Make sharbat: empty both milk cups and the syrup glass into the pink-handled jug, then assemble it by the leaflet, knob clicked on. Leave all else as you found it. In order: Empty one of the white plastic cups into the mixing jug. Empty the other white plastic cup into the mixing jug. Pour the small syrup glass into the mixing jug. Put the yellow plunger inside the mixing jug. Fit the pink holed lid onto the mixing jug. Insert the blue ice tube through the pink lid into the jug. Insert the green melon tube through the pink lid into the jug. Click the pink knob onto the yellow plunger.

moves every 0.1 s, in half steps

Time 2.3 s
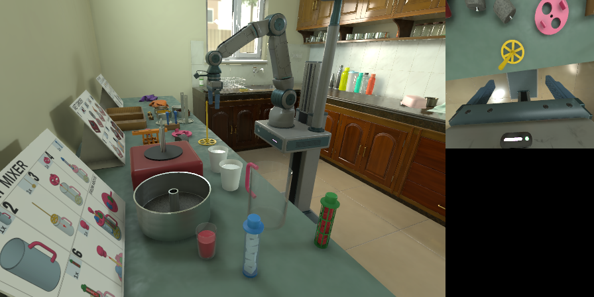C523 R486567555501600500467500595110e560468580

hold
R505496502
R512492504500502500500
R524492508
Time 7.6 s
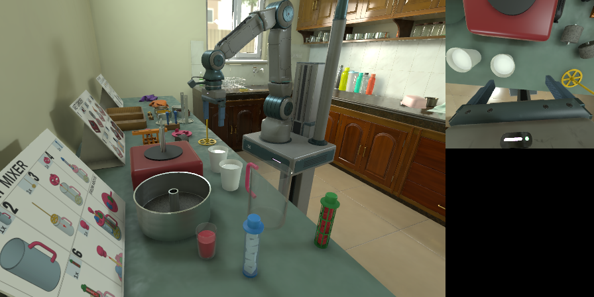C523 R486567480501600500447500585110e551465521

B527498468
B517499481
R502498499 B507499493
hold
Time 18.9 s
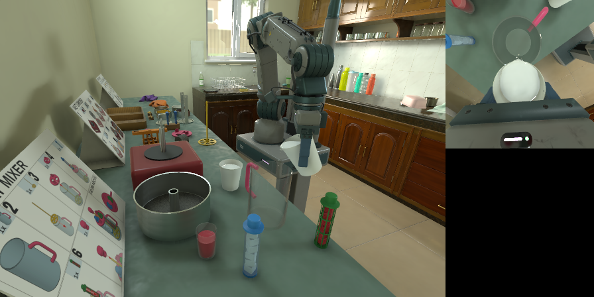C523 R550565388507600499519500598074e531484473

R506508500492498460500
R504506501494500464500
R504502499494500466500
R502500499493500467500
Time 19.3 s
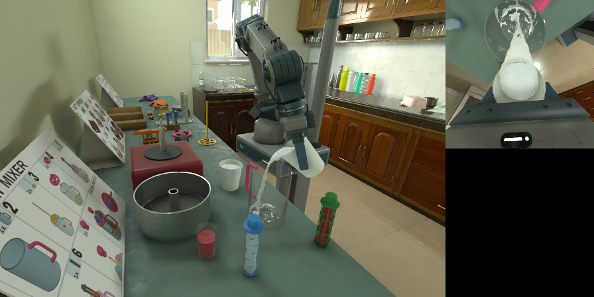C523 R551566388533594494519500598074e521486476

R501498502493500467500
R501496502493500467500e443524512
R499494503494500466500
R496492501495500468500
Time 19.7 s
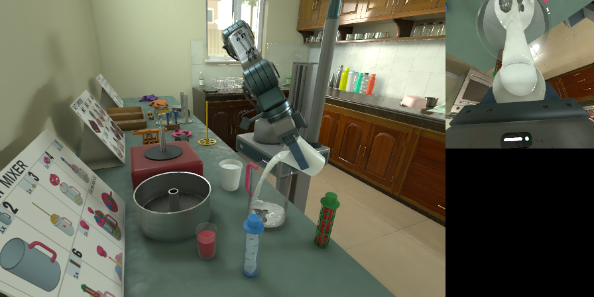C523 R551565388555583489519500598074e509490478

R494492502493500468500
R494490502493500468500
R492490503493500467500
R490488501494500466500
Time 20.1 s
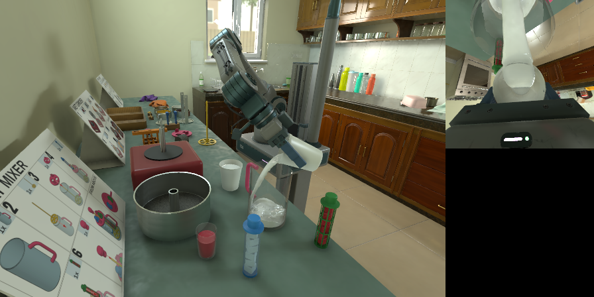C523 R550563388572568486519500598074e499497480

R488486502494500464500
R486482503491500463500
R483482506492500458500
R481482507491500456500e435576514
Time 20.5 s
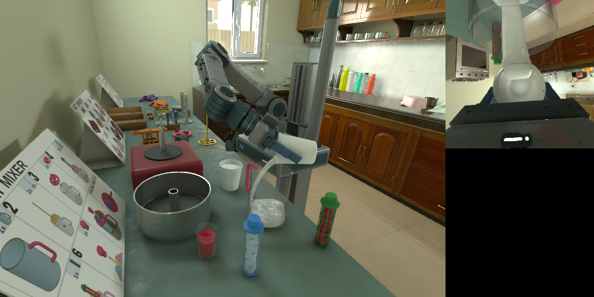C523 R547560389588545483519500598074e487508483

R480484505491500456500
R480484503492500458504
R484488503493500467500
R488492502494500477500
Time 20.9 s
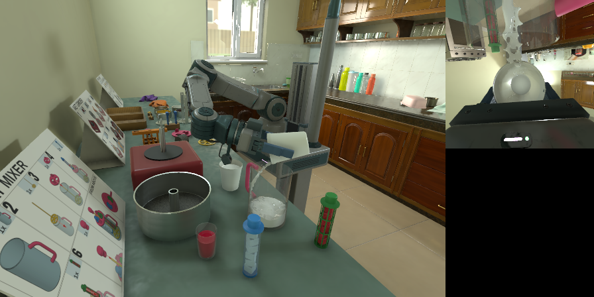C523 R543557389597517481520500598073e476523485

hold
hold
hold
hold
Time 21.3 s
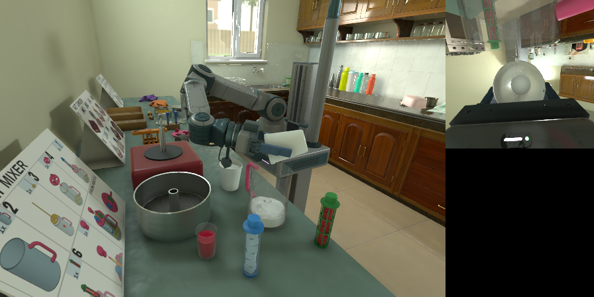C523 R542556389597512481520500598073e475525486

hold
hold
hold
hold
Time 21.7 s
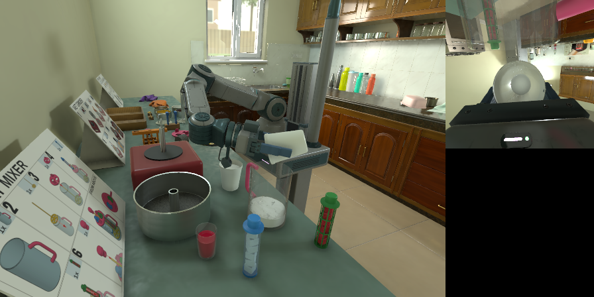C523 R542556389597513481520500598073e475525486

hold
hold
hold
hold
